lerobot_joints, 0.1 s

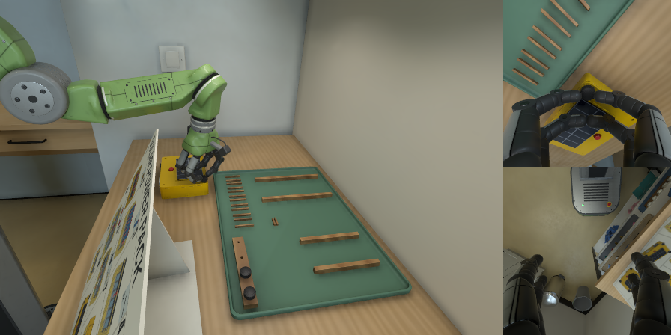R joints -20 -43 87 74 105 165 34, 378 -91 1058, 0 0 -100, 0 100 0, 126, tips 18 -74 147, 18 74 147, -18 74 147, -18 -74 147. L joints 64 3 15 79 128 126 164, 219 555 848, -15 -1 -99, 6 -100 0, 15, tips 18 16 130, 18 -15 129, -18 -8 126, -18 7 126. Torso joints 828. Base. Camera 743 175 1237, -58 65 -49, 73 68 5
{"right_j1.pos": -19.6, "right_j2.pos": -42.8, "right_j3.pos": 87.3, "right_j4.pos": 73.8, "right_j5.pos": 104.8, "right_j6.pos": 165.0, "right_j7.pos": 34.3, "right_grip.pos": 100, "right_thumb_x.pos": 18.4, "right_thumb_y.pos": -73.9, "right_thumb_z.pos": 146.7, "right_index_x.pos": 18.4, "right_index_y.pos": 73.7, "right_index_z.pos": 146.7, "right_middle_x.pos": -18.4, "right_middle_y.pos": 73.7, "right_middle_z.pos": 146.7, "right_ring_x.pos": -18.4, "right_ring_y.pos": -73.7, "right_ring_z.pos": 146.7, "left_j1.pos": 63.8, "left_j2.pos": 2.7, "left_j3.pos": 14.8, "left_j4.pos": 79.3, "left_j5.pos": 127.6, "left_j6.pos": 126.2, "left_j7.pos": 163.9, "left_grip.pos": 12, "left_thumb_x.pos": 18.2, "left_thumb_y.pos": 16.0, "left_thumb_z.pos": 129.6, "left_index_x.pos": 18.4, "left_index_y.pos": -15.2, "left_index_z.pos": 129.0, "left_middle_x.pos": -18.4, "left_middle_y.pos": -7.8, "left_middle_z.pos": 125.8, "left_ring_x.pos": -18.4, "left_ring_y.pos": 7.3, "left_ring_z.pos": 125.5, "t1.pos": 828.5, "forward.pos": 0.0, "left.pos": 0.0, "turn_left.pos": 0.0}

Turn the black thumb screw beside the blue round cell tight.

{"right_j1.pos": -19.6, "right_j2.pos": -42.8, "right_j3.pos": 87.3, "right_j4.pos": 73.8, "right_j5.pos": 104.7, "right_j6.pos": 165.0, "right_j7.pos": 34.3, "right_grip.pos": 100, "right_thumb_x.pos": 18.4, "right_thumb_y.pos": -73.8, "right_thumb_z.pos": 146.7, "right_index_x.pos": 18.4, "right_index_y.pos": 73.6, "right_index_z.pos": 146.7, "right_middle_x.pos": -18.4, "right_middle_y.pos": 73.6, "right_middle_z.pos": 146.7, "right_ring_x.pos": -18.4, "right_ring_y.pos": -73.6, "right_ring_z.pos": 146.7, "left_j1.pos": 63.4, "left_j2.pos": 1.9, "left_j3.pos": 15.5, "left_j4.pos": 79.5, "left_j5.pos": 128.3, "left_j6.pos": 123.9, "left_j7.pos": 154.1, "left_grip.pos": 0, "left_thumb_x.pos": 18.2, "left_thumb_y.pos": 8.1, "left_thumb_z.pos": 126.5, "left_index_x.pos": 18.4, "left_index_y.pos": -4.2, "left_index_z.pos": 125.0, "left_middle_x.pos": -18.4, "left_middle_y.pos": -5.7, "left_middle_z.pos": 125.9, "left_ring_x.pos": -18.4, "left_ring_y.pos": 4.3, "left_ring_z.pos": 125.5, "t1.pos": 828.4, "forward.pos": 0.0, "left.pos": 0.1, "turn_left.pos": 0.0}
